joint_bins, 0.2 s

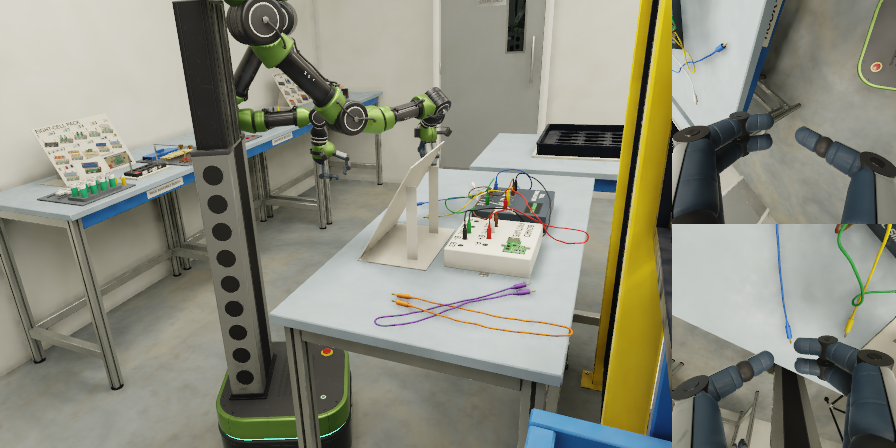R joints -32 36 60 37 -85 110, 557 156 1000, -4 -5 -100, 23 -97 3, 19, tips 0 -18 129, 12 18 131, -12 17 131. L joints -1 -43 135 0 -98 1, 257 219 961, 55 0 -83, -83 1 -55, 21, tips 0 20 130, 12 -18 131, -12 -18 131. Torso joints 769. Base. Camera 333 -1661 1505, -6 93 -36, 100 3 -7

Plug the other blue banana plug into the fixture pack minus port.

128 128 127 128 128 128 38 128 128 128 128 128 128 128 128 128 129 128 128 128 128 127 42 128 128 128 128 128 128 128 128 128 128 121 100 137
